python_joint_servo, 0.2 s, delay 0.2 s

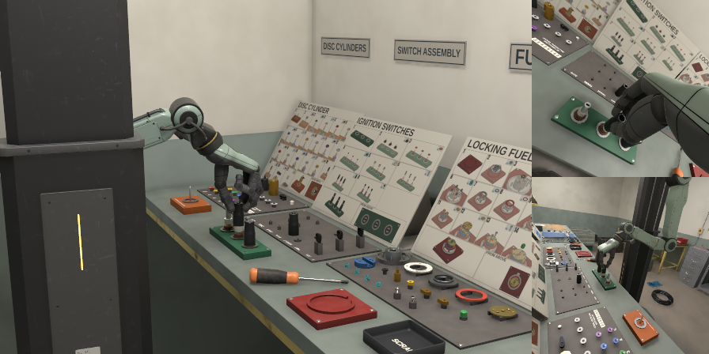R joints 96 -16 125 8 -72 -12, 86 -383 920, 1 -2 -100, 10 -100 2, 12, tips 20 40 148, 31 69 150, 8 73 149, -13 52 67. Torso joints 757. Base. Camera -1456 63 1347, 92 -31 -22, -32 -95 -1
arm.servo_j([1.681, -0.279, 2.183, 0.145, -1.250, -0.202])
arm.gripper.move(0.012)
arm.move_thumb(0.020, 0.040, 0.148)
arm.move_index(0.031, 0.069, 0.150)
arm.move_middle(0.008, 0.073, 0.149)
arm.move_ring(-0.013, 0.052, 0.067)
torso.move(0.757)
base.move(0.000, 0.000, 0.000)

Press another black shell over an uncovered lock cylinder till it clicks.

arm.servo_j([1.680, -0.289, 2.132, 0.146, -1.187, -0.210])
arm.gripper.move(0.000)
arm.move_thumb(0.023, 0.065, 0.139)
arm.move_index(0.029, 0.056, 0.145)
arm.move_middle(0.007, 0.061, 0.143)
base.move(0.000, 0.000, -0.001)
